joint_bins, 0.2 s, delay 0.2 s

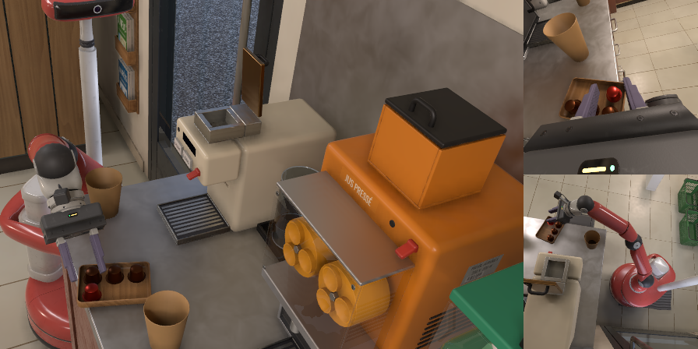R joints -87 -40 -107 38 -38 65 -7, 385 -609 965, 60 -54 -59, -67 -74 0, 44. Torso joints 183. Camera 824 -1263 1796, -16 79 -60, 95 29 12

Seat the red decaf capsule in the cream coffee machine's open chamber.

128 128 128 129 128 127 128 95 128
